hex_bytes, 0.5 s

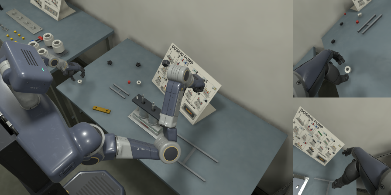R 196 891 715, 0 100 0, 79 0 62, 96, tips 15 -12 123, 23 105 124, 6 107 125, -9 41 67, -21 39 60. L -454 1202 1085, 0 100 -1, -78 -1 -62, 42, tips 15 -19 124, 24 -76 126, 6 -75 125, -10 -40 66, -21 -39 60. Base. Camera 2123, 0 79 61, 100 0 0

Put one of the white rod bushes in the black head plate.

8008008008008008000008008008008008008008008008008008008007FE80C8038047DF8EF80F7EC80090D800800800800800800800800800800800800800800800800800800
